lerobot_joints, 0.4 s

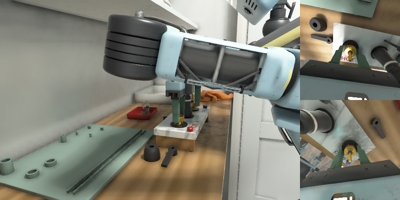R joints 132 33 -89 121 102 -91 24, 400 -103 92, -1 -1 -100, 90 -44 0, 42. L joints 134 33 -91 124 -77 89 -88, 388 101 92, 1 1 -100, 2 -100 -1, 42. Torso joints 358. Base. Camera 179 714 287, 44 -87 -21, -89 -44 -3
{"right_j1.pos": 132.2, "right_j2.pos": 32.8, "right_j3.pos": -89.3, "right_j4.pos": 120.8, "right_j5.pos": 102.5, "right_j6.pos": -91.5, "right_j7.pos": 24.1, "right_grip.pos": 38, "left_j1.pos": 134.5, "left_j2.pos": 32.6, "left_j3.pos": -91.3, "left_j4.pos": 123.6, "left_j5.pos": -77.3, "left_j6.pos": 89.3, "left_j7.pos": -88.3, "left_grip.pos": 38, "t1.pos": 358.0, "forward.pos": 0.0, "left.pos": 0.0, "turn_left.pos": 0.0}

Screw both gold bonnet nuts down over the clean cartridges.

{"right_j1.pos": 131.0, "right_j2.pos": 32.7, "right_j3.pos": -87.7, "right_j4.pos": 121.0, "right_j5.pos": 101.9, "right_j6.pos": -92.8, "right_j7.pos": 7.0, "right_grip.pos": 24, "left_j1.pos": 136.0, "left_j2.pos": 32.7, "left_j3.pos": -92.5, "left_j4.pos": 123.3, "left_j5.pos": -76.2, "left_j6.pos": 88.1, "left_j7.pos": -71.4, "left_grip.pos": 24, "t1.pos": 356.8, "forward.pos": 0.0, "left.pos": 0.1, "turn_left.pos": 0.0}
